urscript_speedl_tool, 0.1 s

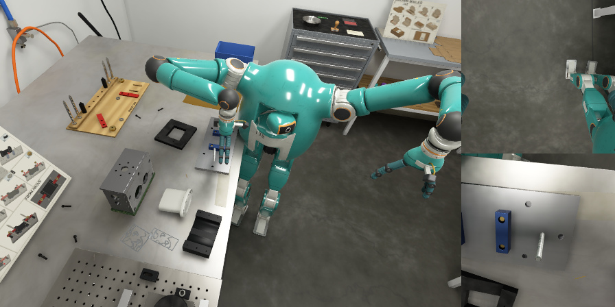R 33 761 729, 0 100 10, -1 10 -100, 126, tips 0 -102 126, 12 102 129, -12 102 129. L 566 612 454, 0 100 -1, -93 1 36, 126, tips 0 75 145, 12 -74 147, -12 -74 147. Base. Camera 1804, 6 75 66, 100 -8 0

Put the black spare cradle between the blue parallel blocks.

speedl(in_tool([-0.023, 0.130, 0.007, -0.04, -0.01, 0.13]), a=5) # right
rq_move(0) # right
set_thumb([0.000, 0.000, 0.000]) # right
set_index([0.000, 0.000, 0.000]) # right
set_middle([0.000, 0.000, 0.000]) # right
speedl(in_tool([0.000, 0.000, 0.000, 0.00, 0.00, 0.00]), a=5) # left
rq_move(0) # left
set_thumb([0.000, 0.000, 0.000]) # left
set_index([0.000, 0.000, 0.000]) # left
set_middle([0.000, 0.000, 0.000]) # left
set_base([0.000, 0.000, 0.00])
